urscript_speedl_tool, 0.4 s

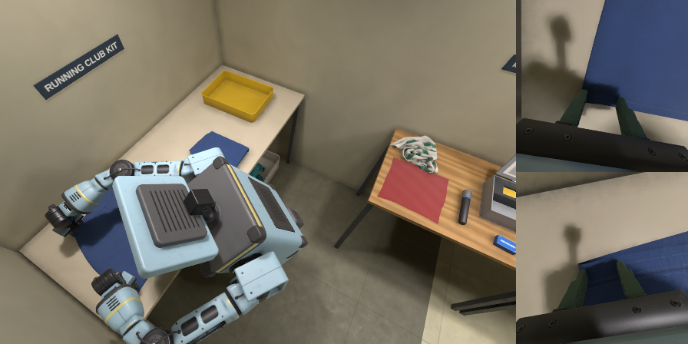R -869 1172 465, -29 94 17, 45 -3 89, 48. L -530 1176 179, 0 100 -1, 44 1 90, 48. Base. Camera 1204, 0 83 55, 100 0 0

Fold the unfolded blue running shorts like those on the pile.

speedl(in_tool([-0.001, -0.001, 0.006, 0.00, 0.00, 0.00]), a=5) # right
rq_move(144) # right
speedl(in_tool([0.000, 0.000, 0.006, 0.00, 0.00, 0.00]), a=5) # left
rq_move(144) # left
set_base([0.000, 0.000, 0.000])
